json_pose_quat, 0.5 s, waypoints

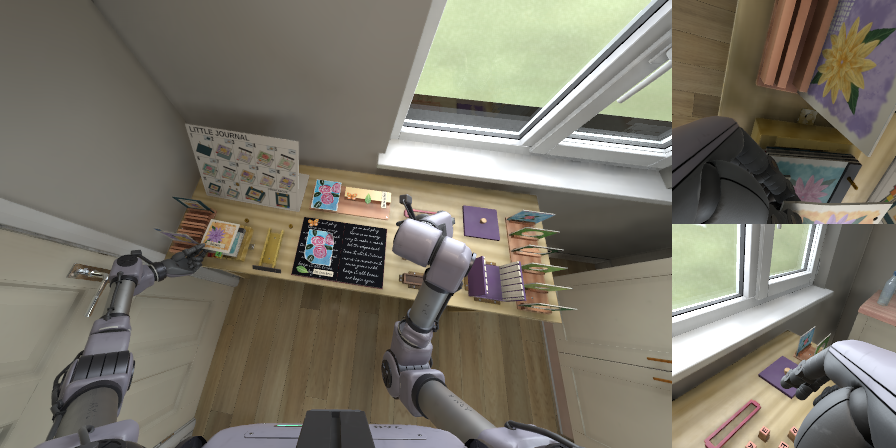R 455 -232 1152, 42 8 -90, 18 -98 0, 96, tips 15 -12 123, 26 105 124, 5 106 125, -16 106 122, -40 102 103. L 442 502 912, 69 -72 -6, 3 -6 100, 0, tips 15 -41 124, 21 -53 126, 5 -52 125, -12 -43 55, -28 -40 51. Base. Camera 216 0 1722, 37 0 -93, 1 -100 0
{"right": {"position": [0.455, -0.232, 1.152], "rotation": [0.020, -0.972, -0.089, -0.219], "gripper": 0.096, "thumb": [0.015, -0.012, 0.123], "index": [0.026, 0.105, 0.124], "middle": [0.005, 0.106, 0.125], "ring": [-0.016, 0.106, 0.122], "little": [-0.040, 0.102, 0.103]}, "left": {"position": [0.442, 0.502, 0.912], "rotation": [0.631, 0.679, 0.266, 0.264], "gripper": 0.000, "thumb": [0.015, -0.041, 0.124], "index": [0.021, -0.053, 0.126], "middle": [0.005, -0.052, 0.125], "ring": [-0.012, -0.043, 0.055], "little": [-0.028, -0.040, 0.051]}, "base": [0.000, 0.000, 0.000]}

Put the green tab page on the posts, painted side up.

{"left": {"position": [0.442, 0.504, 0.906], "rotation": [0.632, 0.673, 0.281, 0.261], "thumb": [0.018, -0.062, 0.115], "index": [0.020, -0.040, 0.120], "middle": [0.005, -0.043, 0.120], "ring": [-0.012, -0.042, 0.056], "little": [-0.027, -0.040, 0.051]}}
